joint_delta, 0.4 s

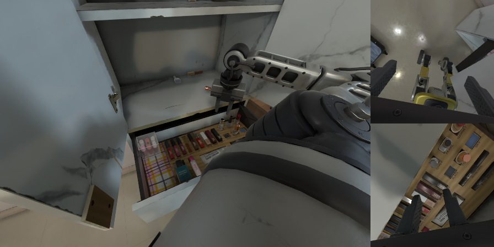R joints 108 114 -104 124 -99 95 -99, 243 -482 976, 3 -7 -100, -95 -32 -1, 34. L joints 138 36 -101 89 -50 108 -119, 385 165 1271, 0 -2 -100, 9 -100 2, 110. Torso joints 438. Base. Head -50 45. Camera 92 -62 1314, 45 -54 -71, -77 -64 0

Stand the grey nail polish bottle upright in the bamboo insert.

R503332537299562603864500 B500500500 E501500
